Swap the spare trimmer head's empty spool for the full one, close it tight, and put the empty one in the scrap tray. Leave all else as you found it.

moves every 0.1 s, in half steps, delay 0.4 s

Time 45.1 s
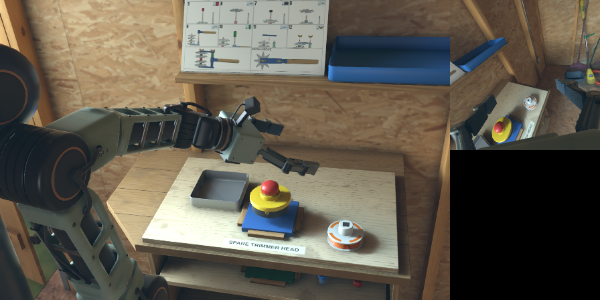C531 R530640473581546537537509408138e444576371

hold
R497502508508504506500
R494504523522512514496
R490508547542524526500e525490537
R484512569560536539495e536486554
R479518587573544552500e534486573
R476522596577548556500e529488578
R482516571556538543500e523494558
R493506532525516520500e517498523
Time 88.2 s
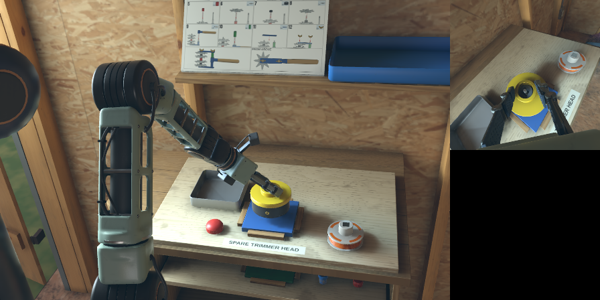C531 R517700528556574536555500416051e455586445

R593498532500510500500
R596518532501510499500
R592532531503510500500
R585552529501508499500
R580566528501508499500
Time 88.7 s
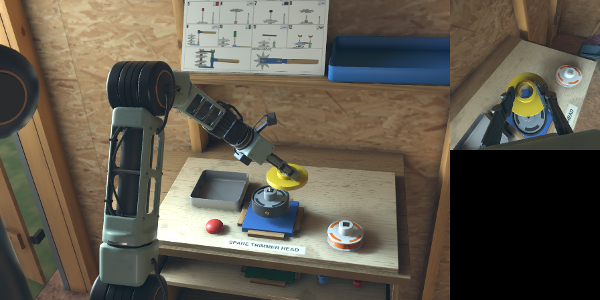C531 R531691533558575532549500413051e462586443

R573572526501508499500
R568574523501508499500
R558572519501506499500
R545564515501504499500
R527548510
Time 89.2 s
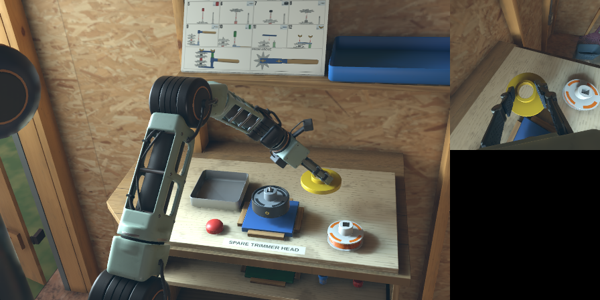C531 R555704541560575527541500409051e475600457

R511536506
R501520501501500499500
R499510501
hold
hold
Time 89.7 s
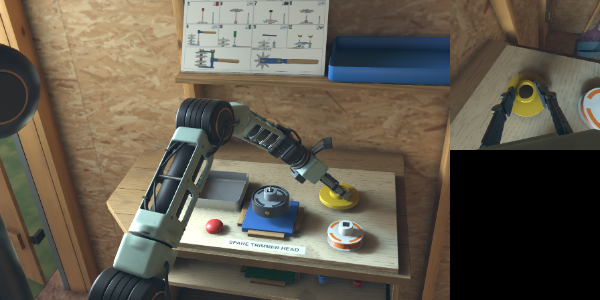C531 R567720544561575525537500407051e485616466

R500504500500500500517
hold
hold
hold
hold
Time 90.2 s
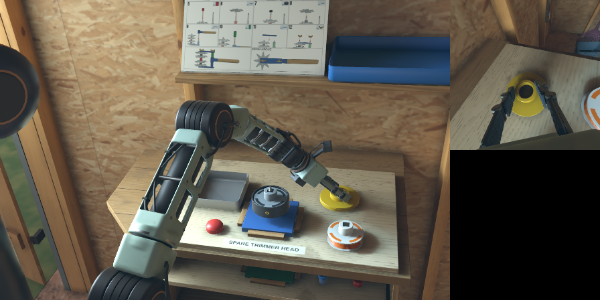C531 R567722545562574525537500407051e484618468

hold
R497496500
R496488499
R487478496
R473470493500498500500
R455464485499494501497
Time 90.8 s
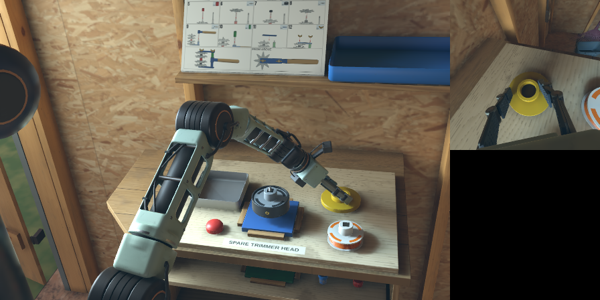C531 R567722545562574525537500407068e484619468

R438460479499492501500
R424458474500492503500
R414460472499492501500e440440467
R414462472499492501495e441444465
R413464471499490501500
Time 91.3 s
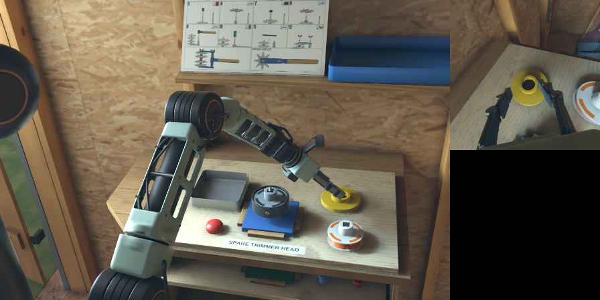C531 R560715542561575526540500408068e480611465

R414464469499490501500
R413464471499492501500
R418466474497492503497
R432472477497492503500
R449480482
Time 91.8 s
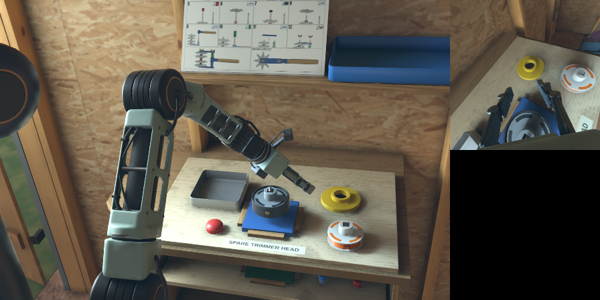C531 R536704534558575532548501412063e465595455

R466486488499498501500
R482492496500498500500
R494498497
hold
hold
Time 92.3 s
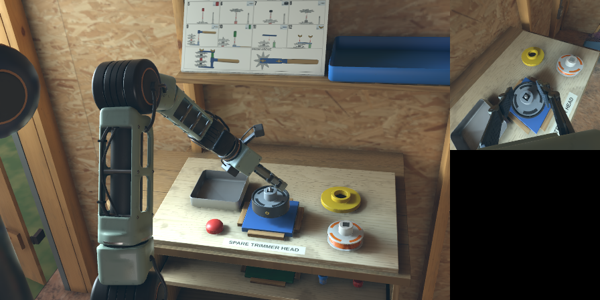C531 R518696528555576535554501416060e456585443

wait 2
R499502501499504501500
R500506503497508500495
R500516503500516500500
R499524501500522500493
R499528501500524500500
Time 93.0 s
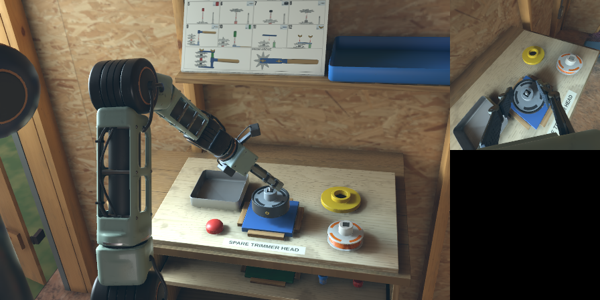C531 R517695528554576535554500416060e455584441

R499530501500522500500
R501528501500516500500
R500524503500510500500
R500516500
R499510499
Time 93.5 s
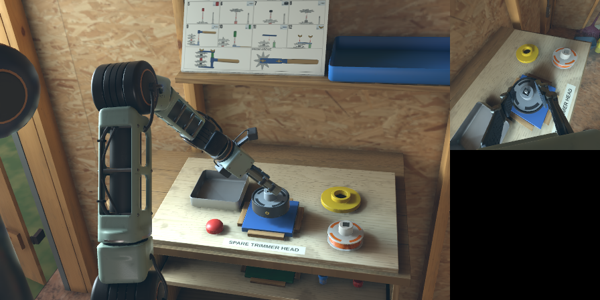C531 R516700528559576526540500409053e454588448

hold
hold
hold
R500500500500500500470
hold
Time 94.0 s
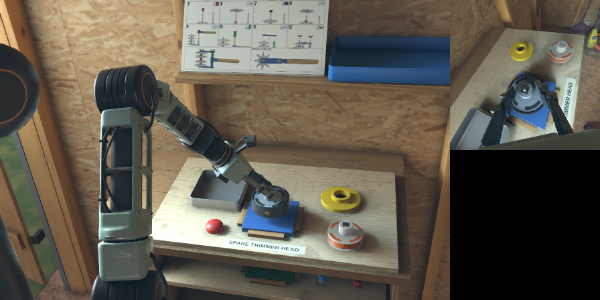C531 R517706529561576521532500405053e453592453

hold
hold
hold
hold
hold
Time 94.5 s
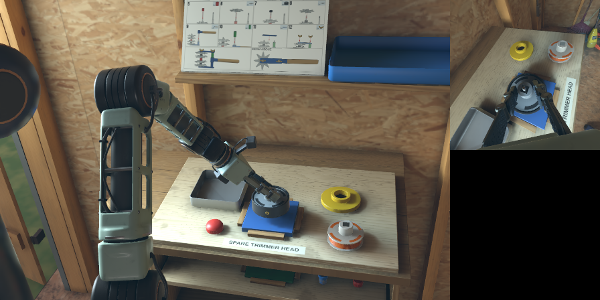C531 R516706528561576521532500405035e453592453

hold
R500492500
R500482500
R500464500
R500450500
R501438501
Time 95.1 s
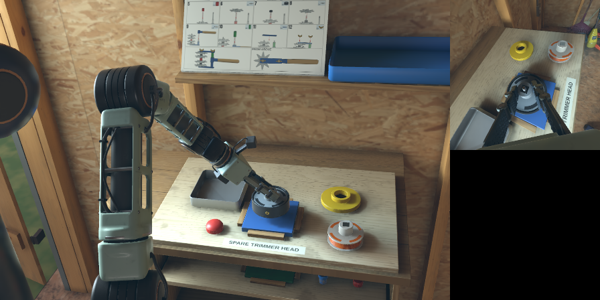C531 R516706528561576521532500405034e453592453

R499432504
R490436510500496500500
R477450520500490500500
R459474535501482499500
R443500547500476497500
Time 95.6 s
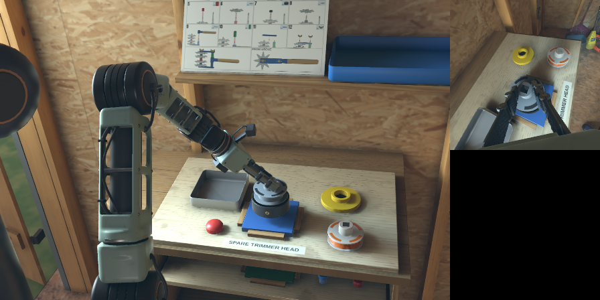C531 R516695529561576521533500405034e454588447

R431526559499470499500
R429544561500468500500
R429556561501468501500
R427560560501468501500
R437554553501472501500
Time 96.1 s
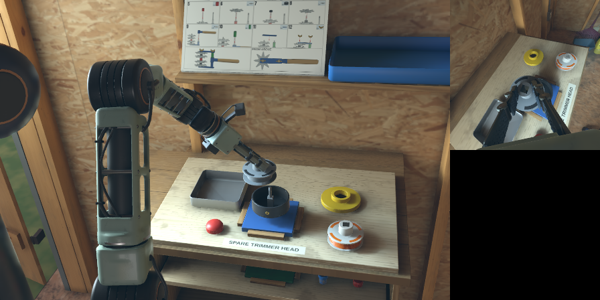C531 R508685536558576528544500410034e453585443

R446546545501476501500
R460532531500482500500
R474520519500488500500e484512513
R489508508e489506506
hold
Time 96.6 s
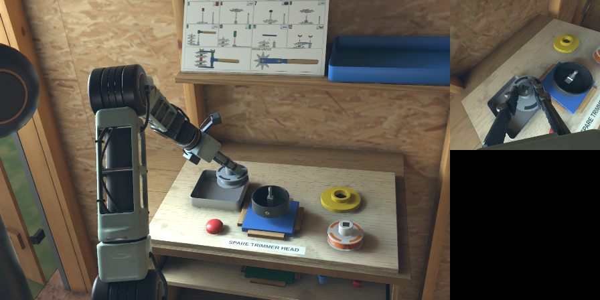C531 R489699552548576543567500426034e450592453

hold
hold
hold
R497510503
R493522504
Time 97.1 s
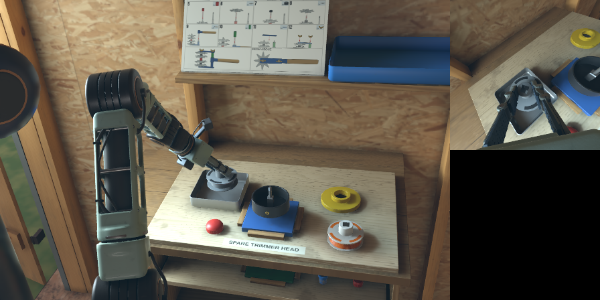C531 R483704557543576548574500433034e447595456

R487536507501498499500
R484544510
R487542507500500500500
R493532504
R497520503
R499512501
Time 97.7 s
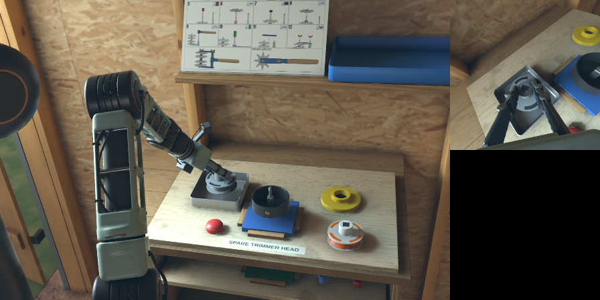C531 R482709558543576548574500433034e445597458

hold
hold
R501504499500500500517
hold
hold
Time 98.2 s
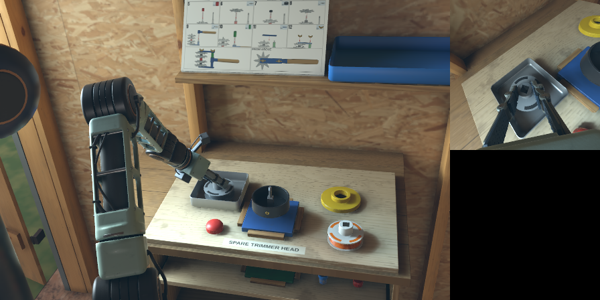C531 R480716559543576548574500433034e442602463

hold
R500498500
R500490500
R500476500
R506460494
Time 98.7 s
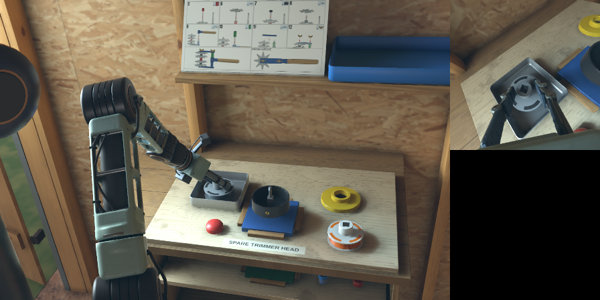C531 R480717559543576548574500433052e442602463

R516448490500502500500
R530444479500506500500
R550446465500510500503
R567458454499512501500
R581468446499512501500
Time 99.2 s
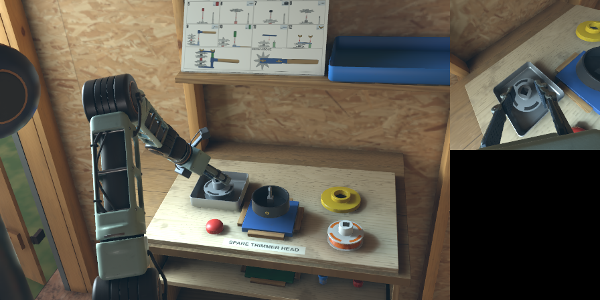C531 R481711558544576548574500433052e443599460

R588474442500514500500
R588474442500514500500
R588474442500514500500
R590478440500516500500
R588488439500516500500
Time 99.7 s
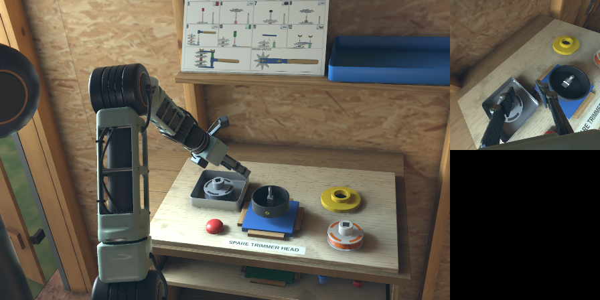C531 R498699547547576544568500426055e451590450

R587500440497514500503
R587510440499514499500
R587522440500516500500
R587530440500516500500
R587532443500514500500
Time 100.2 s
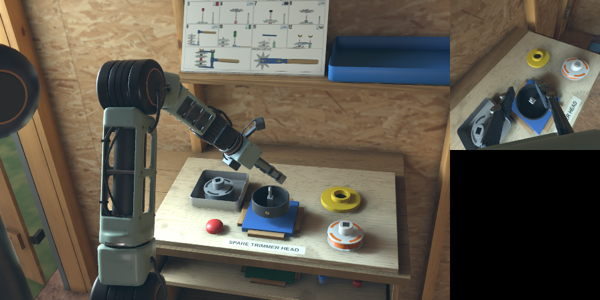C531 R521694530553577537557501418055e458585442

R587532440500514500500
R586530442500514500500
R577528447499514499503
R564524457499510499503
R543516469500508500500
